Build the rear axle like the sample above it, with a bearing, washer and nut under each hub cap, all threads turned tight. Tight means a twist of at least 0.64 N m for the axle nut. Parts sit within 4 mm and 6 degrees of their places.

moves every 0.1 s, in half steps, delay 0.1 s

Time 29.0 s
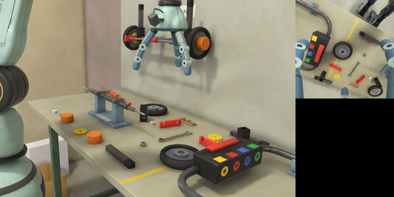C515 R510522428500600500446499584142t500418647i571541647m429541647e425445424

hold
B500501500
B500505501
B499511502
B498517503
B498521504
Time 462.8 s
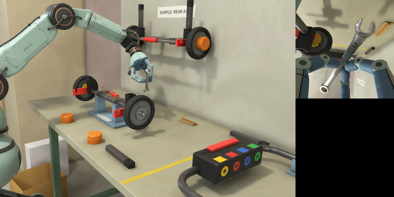C515 R500555545538568437593475528008t500481634i507505633m493505633e408489535

hold
R512506487510506498500 B500500500
R531512466521514495500
R546518450529522494500
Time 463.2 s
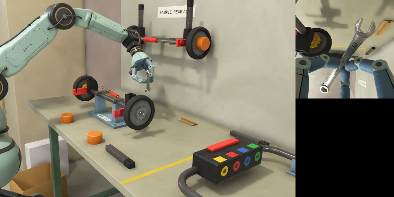C515 R502556542536570439593472524008t500481634i507505633m493504633e409489534

R548522444532526494500
R552524439535528494500
R551526441535530494500
R547532442535532497500
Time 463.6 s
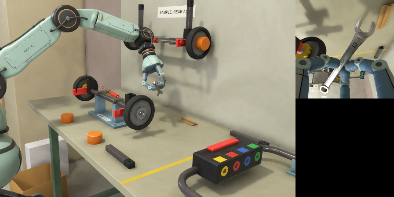C515 R513561530528583452594466496008t500481634i507505633m493504633e416492526

R542538441534532498500
R537544442533532500500
R531546445531534501500
R528554445531536501500
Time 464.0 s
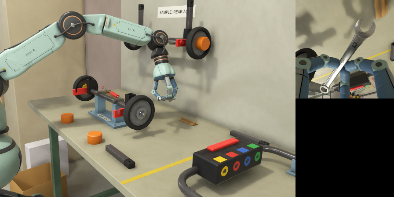C515 R521571518518593468589470464008t500481634i507505633m493504633e425498518

R524560446530536503500
R519562447529536507500
R517562448527536509500
R516564450525536509500
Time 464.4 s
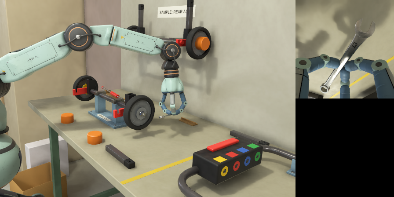C515 R526584507508599486575485436008t500481634i507505633m493504633e434509508

R515562454523532510500
R511554467516522506500
R505542483509512502500
R501524496
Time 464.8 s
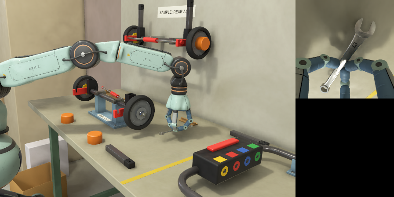C515 R529597499500600499561499421008t500481634i507505633m493504633e442523499

hold
hold
hold
R500506500
R500514500
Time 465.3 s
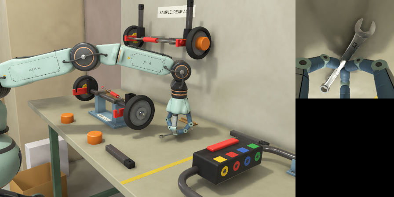C515 R529599499500600500560500420008t500481634i507505633m493504633e442525498

R500518500
R500516500
R500510500
hold
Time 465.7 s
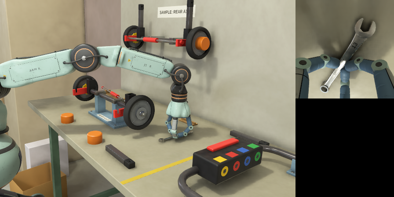C515 R529602499500600500560500420008t500481633i507505633m493505633e443526498

hold
Rt500505497i496496496m504497496
Rt500500498i503500498m497501498
Rt500495500i512505499m488506499
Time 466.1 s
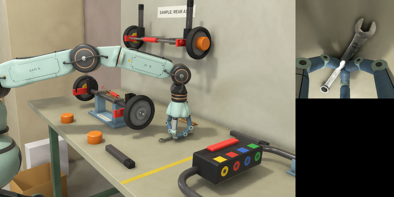C515 R529602499500600500560500420008t500481633i507505633m493505633e443527498

R500502500t500493501i515507500m485508500
Rt500494501i514507501m487507501
Rt500497500i507504501
Rm497501500
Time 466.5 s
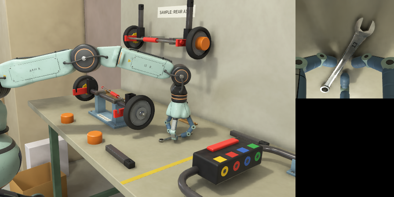C515 R529602499500600500560500420032t500475633i521512633m480512633e443527498

hold
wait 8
R500492500
R500476500
R499464499
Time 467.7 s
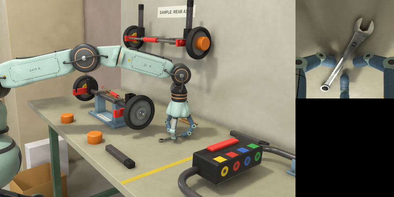C515 R529601499500600500560500420035t500475633i522512633m478512633e443526498

R499464499
R500474500
R500488500
hold
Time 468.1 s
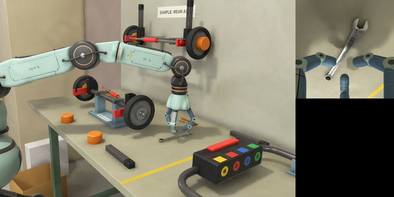C515 R529594499500600500560500420035t500475633i522512633m478512633e442524498

R500500500
hold
Rt500498502i502501502m498501502
Rt500486510i512507510m488507510
Rt500466515i530518516m470518516
Rt500452511i541524512m460524512
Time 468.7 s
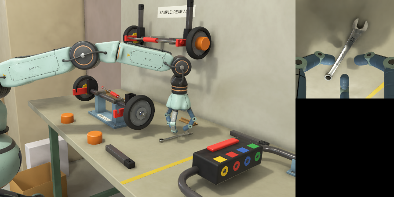C515 R529594499500600500560500420049t500467639i528516639m472516639e442524498

Rt500461504i537521504m463521504
Rt500475498i523513498m477514498
Rt500489498m489506498
hold
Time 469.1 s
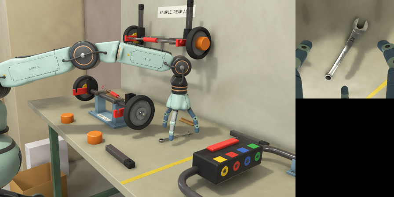C515 R529594499500600500560500420142t500421647i569540647m431540647e442524498

hold
hold
hold
R494486522500494500500t500513500i490494500m511494500
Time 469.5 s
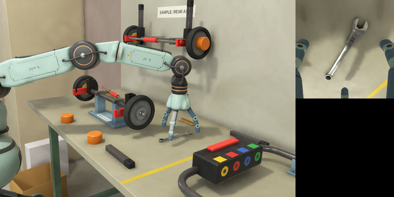C515 R529594499500600500560500420142t500418647i570541647m429541647e442524498

R487468545500488500500
R479454565501482499500t500511500i491495500m510495500
R474446576501480499500t500507499i491495499m509495499
R472442582501478499500t500506500i491495500m509494500
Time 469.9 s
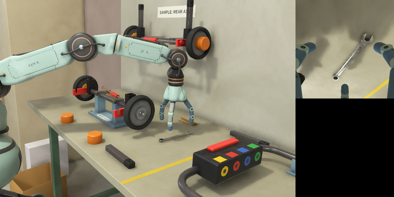C515 R525587509501600501568500427122t500431647i560534647m440535647e439517502

R470444584501476499500t500505500i491495500m510494500
R466448582501476499500t500506500i490494500m510494500
R459454584501476499500t500507500i490494500m510494500
R453460584503476497500t500508500i490494500m510494500
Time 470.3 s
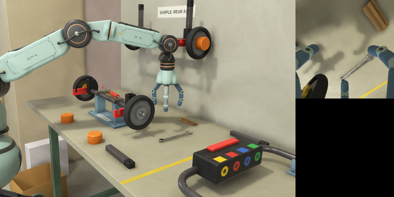C515 R518575528503600502580499440099t500438647i548528647m452528647e432506511

R448466585503476497500t500508500i490494500m510494500
R442474585501478499500t500508500i490494500m510494500
R439480582500478497500t500508500i490494500m510495500
R439484580500478497500t500508500i495497500m505498500
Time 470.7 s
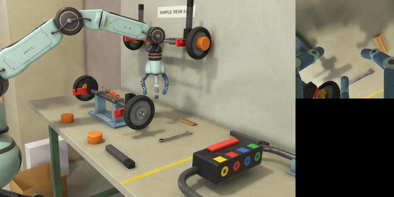C515 R506568546505600503589497455075t500448647i537521647m464521647e422495518

R436486580501476499500t500511500i496498500m504498500
R433486583501476499500t500512500
R433486580501478499500t500502500i495497499m505497499
R435488581500478497500t500504499i491495498m509495498
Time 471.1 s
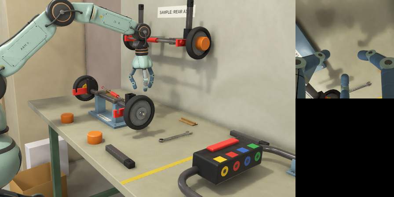C515 R492565564506600504596495472059t500461647i532518647m468519647e412486524

R435488581500476497500i497499499m502499499
R433488583501476499500t500508499i496498499m504497499
R435488581501478499500t500502500i505503501m495503501
R438492584500478497500
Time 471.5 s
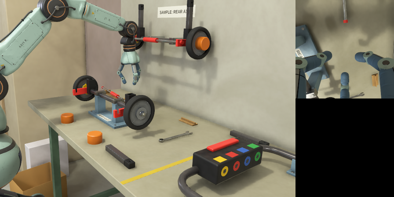C515 R477562582508600505599493489049t500465646i527516646m474515645e404482529

R442500585500476497500
R445510591500476497500
R452516589500476497500m499500500
R458524591501476496500
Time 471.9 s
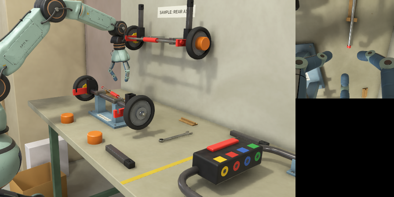C515 R464563601509599506599490507056t500464646i531518647m469518646e399483535

R462532593501476496500
R468538592500476497500
R473544592500478497500
R473546592501478496500
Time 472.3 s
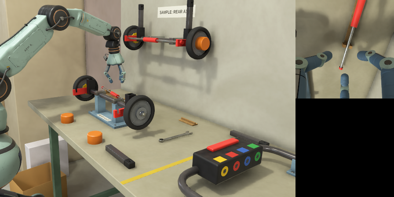C515 R457570621511599507596488525056t500464646i531518647m469518646e399490546

R475546590501478496500
R475544588501478496500
R477544585498478496500
R483542563500484497500
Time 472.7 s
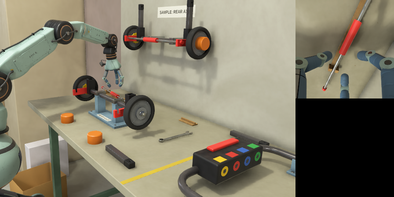C515 R451580641512599509590485541056t500464646i531518647m469518646e399505560

R492538536501492499500
R499522516501496499500
hold
hold
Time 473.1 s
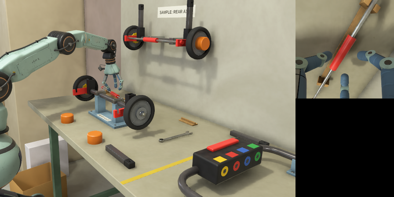C515 R449587648513599509587484546056t500464646i531518647m469518646e399517567

hold
hold
R500514500
R499530501
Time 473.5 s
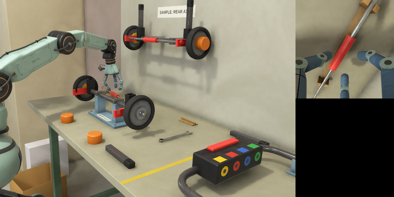C515 R449587648513599510587484546056t500464646i531518647m469518646e399517567

R500538503
R503534503
R504528501
R501520501
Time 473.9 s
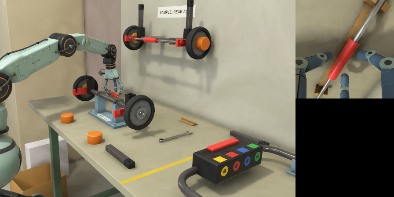C515 R450595649513599509587484546056t500464646i531518647m469518646e399520568

R501510501
hold
hold
Rt500504500i496497500m504498500
hold
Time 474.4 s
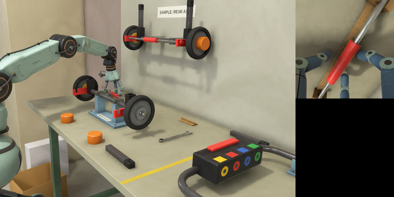C515 R450597649513599509587484546055t500464646i531518647m469518646e400521568

Rt500504500i496497500m504498500
Rt500504500i496498500m504498500
Rt500504500i496498500m504498500
Rt500504500i496498500m504498500
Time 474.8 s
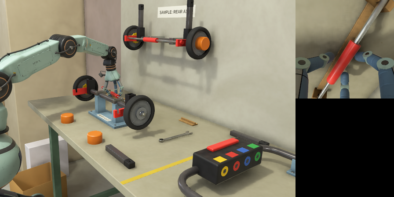C515 R450597649513599509587484546045t500469646i526515647m474515646e400521568

Rt500504500i496498500m504498500
Rt500504500i496498500m504498500
Rt500504500i496498500m504498500
Rt500504500i496497500m504497500
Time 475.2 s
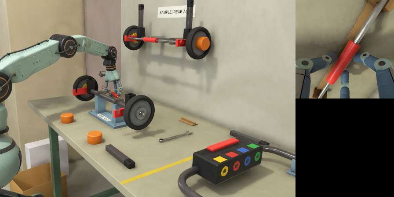C515 R450597649513599509587484546035t500474646i522513647m478513646e400521568

Rt500504501i496497500m504497500
Rt500499500i495497500m504497500
Ri495497500m504497500
Ri500499500m505497500
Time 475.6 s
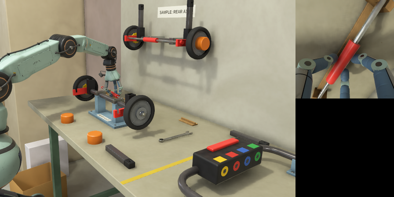C515 R450596649513599509587484546029t500475647i518511647m482511647e400521568

Rm505497500
Rm505497499
Rm505496499
Rm505496499
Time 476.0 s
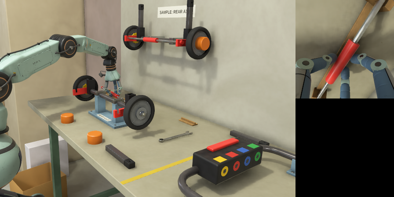C515 R450597649513599509587484546027t500474646i518510647m486509647e400521568

Rm505496499
Rm505496499
Rt500500501m505495499
Rm505495499
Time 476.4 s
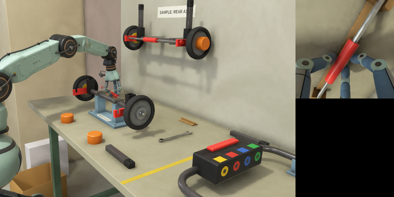C515 R450597649513599509587484546025t500474647i518510647m489508648e400521568

Rm506495499
Rt500503499i497499499m503497498
Rt500514495i485492493m513490491
Rt500524489i474486484m523484480
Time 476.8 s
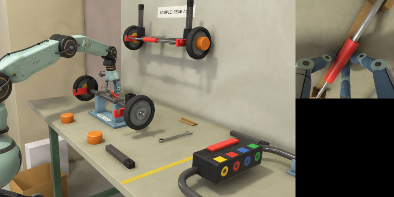C515 R450596649513599509587484546022t500473648i517510647m493507648e400521568

Rt500529485i471483478m529480473
Rt500529484i477485481m524480476
Rm523480478
Rm522479478
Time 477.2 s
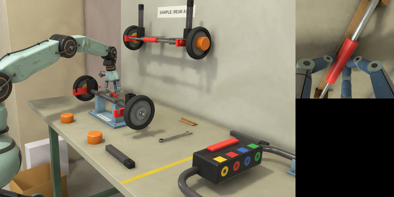C515 R450597649513599509587484546012t500475647i508506642m498506644e399521568

Rt500528485
hold
hold
Rm521478479
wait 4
R497476497m520477479
R494452492
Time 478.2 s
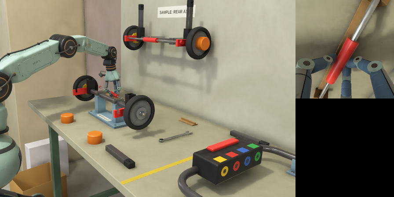C515 R450596649513599509587484546011t500475647i508506642m498506644e400521568

R492440476
R492440458499500501500
R494442435497498503500m519476480
R494444417497496503500
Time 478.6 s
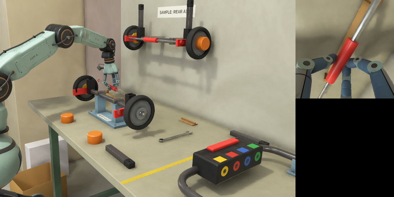C515 R448584642513599509587484547011t500475647i508506642m497506645e398510563

R494446408497496503500
R494448408496496504500
R495448410496496504500t501529484i479486483m519475480
R495446410496498504500
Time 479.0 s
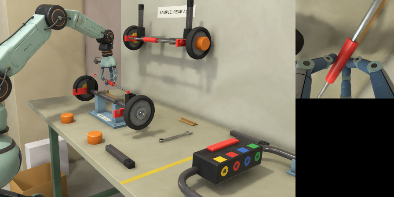C515 R447572622510599508586487550011t500475647i507506642m497506645e395490549

R494446408496498504500
R495448410496496504500
R497446408496496504500
R495446407496496504500
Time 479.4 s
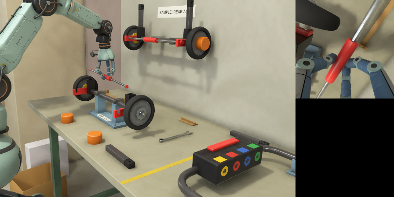C515 R446561602508599507585490552011t500475647i507505642m497505645e390476534

R495446407496496504500t501530484m518475480
R495448407
R492458404496498504500
R489470401496496504500
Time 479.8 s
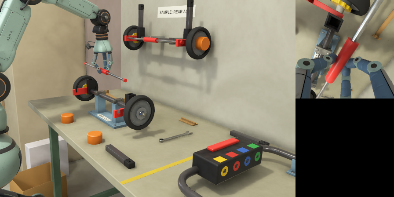C515 R444550582505600506584493554011t500475647i507505642m497505645e383467520

R485486400496496504500t501530484m517475481
R482502398496496504500
R485522403496496504500t501530483i479487483m516474481
R490540410496496504500
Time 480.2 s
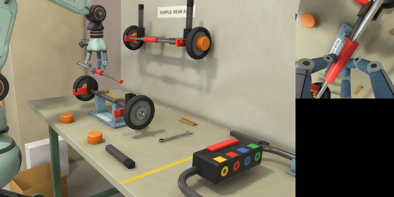C515 R441548559502600504582496557011t500475647i507505642m496505645e373462508

R498562425496496504500
R506574443t500529485m528482474
R507570466497498503500
R503552484
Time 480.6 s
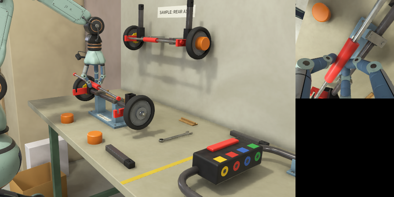C515 R441562544499600503581499559011t500475647i506506642m496505645e371461506

R500528494
hold
hold
Rm526480474
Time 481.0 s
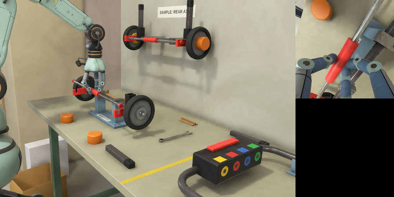C515 R441567543499600502581500559011t500475647i507506642m497506645e374462507

R500500500499500499500
R500506500496500496500
R501510501494502495500
R500512503491504495500
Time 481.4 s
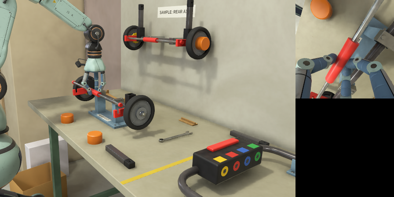C515 R441569543501600499581500559011t500475647i507506642m497506645e374462508

R499512501491504495500
R500514500496502496500
R500514500497500497500
R500514500
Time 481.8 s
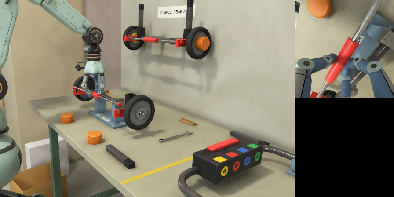C515 R441572543504600495582500557011t500475647i507506642m497506645e375462509

R501512499
R503506494
R504502493
R507500493
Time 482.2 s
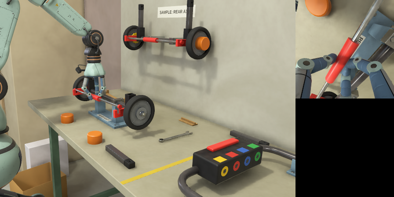C515 R441574542504600495582500557011t500475647i507506642m497506645e376463509

R507500493
hold
Ri479486483m525479475
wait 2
R501498499
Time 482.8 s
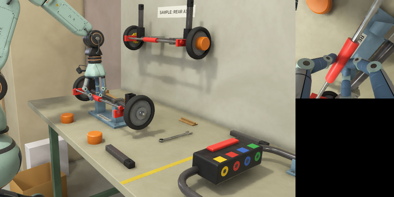C515 R442574541504600495582500557011t500475647i507506642m497506645e377463509

R503498497
R503500497
hold
hold
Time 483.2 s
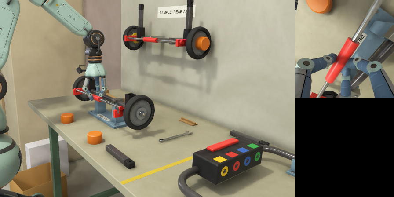C515 R443574541504600495582500557011t500475647i507505642m497505645e377463509

hold
R501498496
hold
hold
R503500497
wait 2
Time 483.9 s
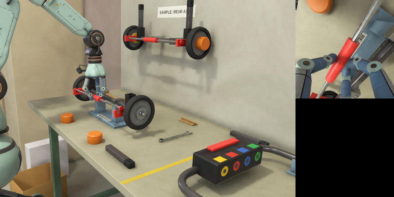C515 R443574541504600495582500557011t500475647i507505642m497505645e377463509

hold
R500500500
R497500503m524478475
R496500504
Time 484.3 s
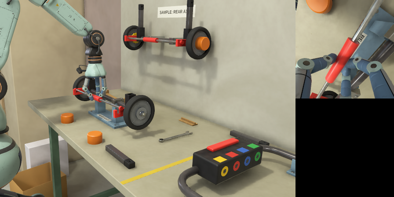C515 R443574541504600495582500557011t500475647i507505642m497505645e377463509

R496502504501500501500
R497506503503500503500
R500508500504500501500
R501508499506500503500
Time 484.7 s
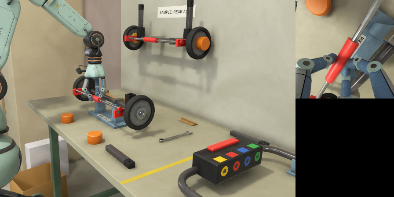C515 R442575542503600496582500557011t500475647i507505642m497505645e377463509

R500508500504500504500
R500506500
hold
hold
